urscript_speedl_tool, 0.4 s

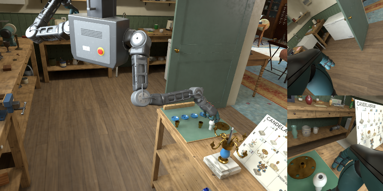R 486 747 1175, 21 94 27, 78 0 -62, 54, tips 15 12 125, 24 81 126, 7 82 126, -10 40 66. L -542 290 1817, 0 100 0, -45 0 -90, 96, tips 15 12 123, 21 -106 124, 4 -106 125, -13 -107 122. Base. Camera 861, 3 46 89, 100 -6 0

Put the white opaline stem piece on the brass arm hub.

speedl(in_tool([0.041, 0.015, 0.102, 0.00, 0.03, 0.00]), a=5) # right
rq_move(111) # right
set_thumb([0.000, 0.000, 0.000]) # right
set_index([0.000, 0.000, 0.000]) # right
set_middle([0.000, 0.000, 0.000]) # right
set_ring([0.000, 0.000, 0.000]) # right
speedl(in_tool([0.000, 0.000, 0.000, 0.00, 0.00, 0.00]), a=5) # left
rq_move(0) # left
set_thumb([0.000, 0.000, 0.000]) # left
set_index([0.000, 0.000, 0.000]) # left
set_middle([0.000, 0.000, 0.000]) # left
set_ring([0.000, 0.000, 0.000]) # left
set_base([0.000, 0.000, 0.000])
